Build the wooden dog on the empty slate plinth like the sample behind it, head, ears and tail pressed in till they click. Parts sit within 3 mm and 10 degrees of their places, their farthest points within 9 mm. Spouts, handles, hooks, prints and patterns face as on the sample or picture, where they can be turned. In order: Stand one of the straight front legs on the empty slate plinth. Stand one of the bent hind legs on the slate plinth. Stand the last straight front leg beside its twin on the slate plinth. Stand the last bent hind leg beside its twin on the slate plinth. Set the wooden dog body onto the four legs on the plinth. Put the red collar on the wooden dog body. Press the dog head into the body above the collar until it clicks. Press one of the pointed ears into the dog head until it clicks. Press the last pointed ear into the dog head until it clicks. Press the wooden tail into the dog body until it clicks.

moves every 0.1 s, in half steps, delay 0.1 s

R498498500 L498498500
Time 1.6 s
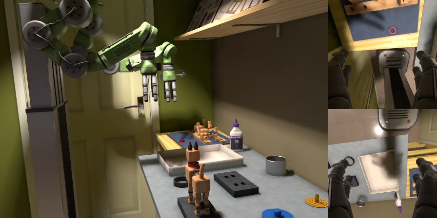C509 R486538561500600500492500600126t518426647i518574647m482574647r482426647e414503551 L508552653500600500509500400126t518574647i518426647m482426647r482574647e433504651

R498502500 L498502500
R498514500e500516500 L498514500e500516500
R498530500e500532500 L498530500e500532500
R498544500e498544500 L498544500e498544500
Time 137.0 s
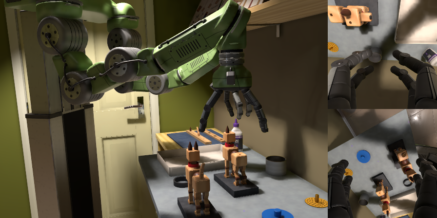C509 R541544434500600500403500523126t518426647i518574647m482574647r482426647e474504466 L570554528518598504478500598040t519528646i518472647m482474647r482527646e497524561

L515510617501500504500
Re504502499 L509510616e492498545
L503510616501500504500
L497510617
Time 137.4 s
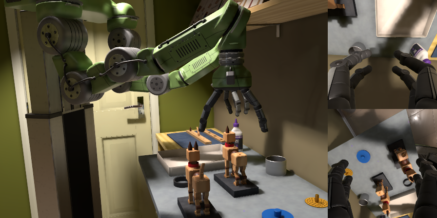C509 R541544434500600500403500523126t518426647i518574647m482574647r482426647e474504466 L573556552516599503478500598041t519529646i518471647m482471647r482529646e496525571

L493512617499500504500
L489512616499500504500
L487510616501500504500
L483510615501500504500
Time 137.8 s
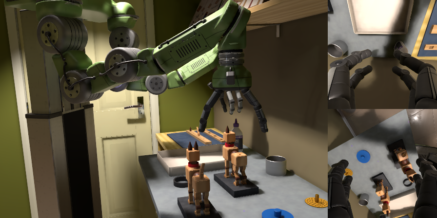C509 R541544435500600500403500523126t518426647i518574647m482574647r482426647e474504466 L572558576513599502478501598041t519529646i518471647m482471647r482529646e493525580

L481512614501498504500
L477510614501498504500
L475512613501500504500
L473510613501500504500
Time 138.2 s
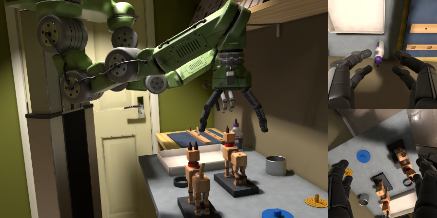C509 R541544435500600500403500523126t518426647i518574647m482574647r482426647e474504466 L569561600510599502478500598041t519529646i518471647m482471647r482529646e491526587

L473510613501500504500
L471510613499500504500
L469510612499500504500
L467510612501500504500
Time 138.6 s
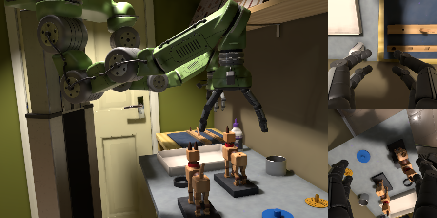C509 R541544435500600500403500523126t518426647i518574647m482574647r482426647e474504466 L563563623507600501478501598041t519529646i518471647m482471647r482529646e491525595

L466510610501500504500
L464510609501500504500
L464512609
L462514609502500502500
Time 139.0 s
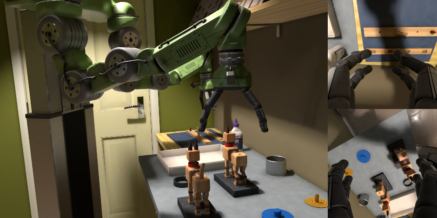C509 R541544435500600500403500523126t518426647i518574647m482574647r482426647e474504466 L557566646504600500479501598041t519529646i518471647m482471647r482529646e492523604

L462518609502500502500
L462526607501498504500
L463536603
L465550593502500502500
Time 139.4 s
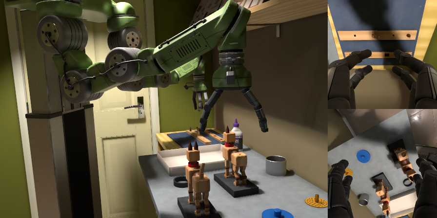C509 R541544435500600500403500523126t518426647i518574647m482574647r482426647e474504466 L549570669502600500478500598041t519529646i518471647m482471647r482529646e494522616

L466564583
L474576564
L482582543
L490570521
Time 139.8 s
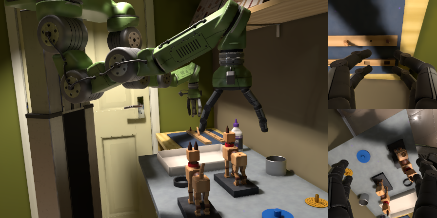C509 R541544435500600500403500523126t518426647i518574647m482574647r482426647e474504466 L543583686500600499478501598041t519529646i518471647m482471647r482529646e495524626

L497550508
L500524500
hold
hold
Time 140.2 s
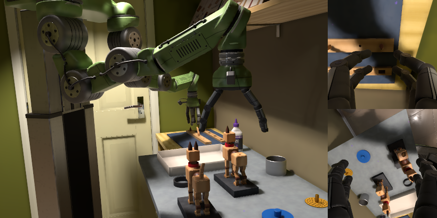C509 R541544435500600500403500523126t518426647i518574647m482574647r482426647e474504466 L542594690500600500478500598041t519529646i518471647m482471647r482529646e495527628

L498498498500500500500
hold
hold
hold
hold
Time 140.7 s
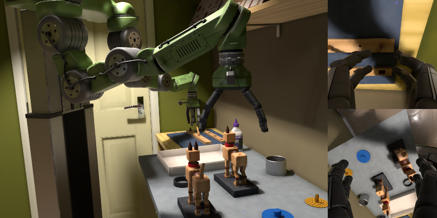C509 R541544435500600500403500523126t518426647i518574647m482574647r482426647e474504466 L542594689500600500478500598041t519529646i518471647m482471647r482529646e495527628

L496496497
L497496495
hold
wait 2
L498512500t500495500i500505500m500505500r500496500e502516500
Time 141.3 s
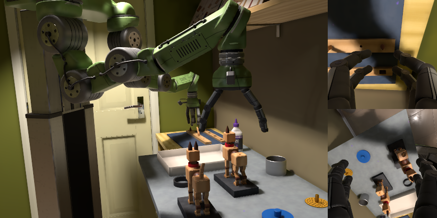C509 R541544435500600500403500523126t518426647i518574647m482574647r482426647e474504466 L542594689500600500478500598041t519529646i518471647m482471647r482529646e495528627

L496524497e502520500
L496532497t500495500i500505500m500505500r500496500
L498528500t500495500i500505500m500505500r500496500
L498526500t500495500i500505500m500505500r500496500
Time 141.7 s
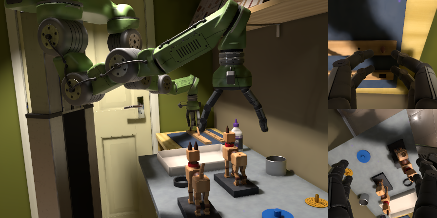C509 R541544435500600500403500523126t518426647i518574647m482574647r482426647e474504466 L542599689500600500478500598031t519523646i518476647m482476647r482525646e495530627

L498516500t500495500i500505500m500505500r500496500
L498506498t500495500i500505500m500505500r500496500
Lt500496500i500505500m500505500r500496500
Lt500495500i500505500m500505500r500496500
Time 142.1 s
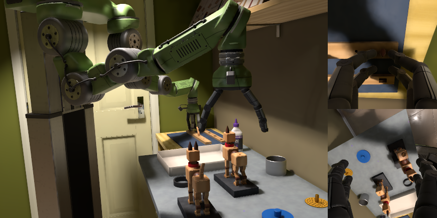C509 R541544435500600500403500523126t518426647i518574647m482574647r482426647e474504466 L542602689500600500478500598019t519517646i518482647m482482647r482520646e495532628

Lt500496500i500505500m500505500r500496500
Lt500496500i500505500m500505500r500496500
Lt500496500i500505500m500505500r500496500
Lt500501500i500501500m500505500r500496500
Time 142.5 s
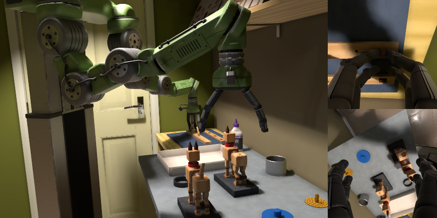C509 R541544435500600500403500523126t518426647i518574647m482574647r482426647e474504466 L542602689500600500478500598009t519512647i518487647m482488647r482516646e495532627

Lt500501500m500506500r500496501
Lm500506500r500496501
Lr500495500
Lr500494500
